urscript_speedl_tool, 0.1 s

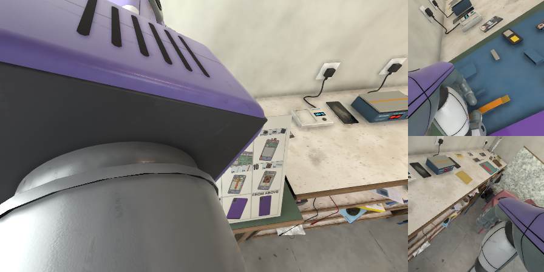R 291 131 16, 0 100 0, 94 0 34, 96, tips 15 -12 123, 21 106 124, 4 106 125, -13 107 122. L 14 510 561, 2 100 -3, -98 1 -21, 3, tips 17 -34 106, 18 -60 108, 6 -43 74, -10 -40 66. Base. Head 70 50. Camera 1385, 0 76 65, 100 0 0

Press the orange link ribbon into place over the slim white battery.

speedl(in_tool([0.000, 0.000, 0.000, 0.00, 0.00, 0.00]), a=5) # right
rq_move(0) # right
set_thumb([0.000, 0.000, 0.000]) # right
set_index([0.000, 0.000, 0.000]) # right
set_middle([0.000, 0.000, 0.000]) # right
set_ring([0.000, 0.000, 0.000]) # right
speedl(in_tool([-0.001, -0.001, 0.021, 0.00, 0.00, 0.00]), a=5) # left
rq_move(246) # left
set_thumb([0.000, 0.000, 0.000]) # left
set_index([0.000, 0.000, 0.000]) # left
set_middle([0.000, 0.000, 0.000]) # left
set_ring([0.000, 0.000, 0.000]) # left
set_base([0.000, 0.000, 0.00])
set_head([0.00, 0.00])
